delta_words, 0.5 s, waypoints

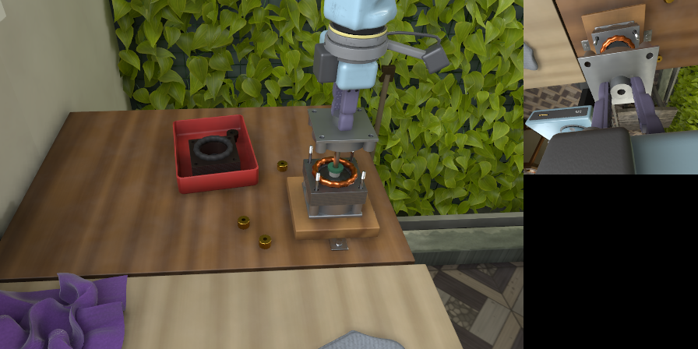R 106 291 470, 0 100 0, -13 0 99, 23. Camera 463, 0 63 77, 100 -1 0

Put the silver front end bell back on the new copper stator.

R down 12 close 23
